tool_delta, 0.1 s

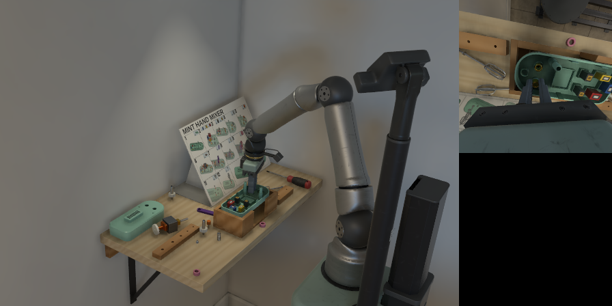R 119 997 1735, -1 100 0, -33 0 -94, 12. Base. Camera 1080, 2 44 90, 100 -4 0

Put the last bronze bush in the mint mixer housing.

R500500501500500500515 B500500500
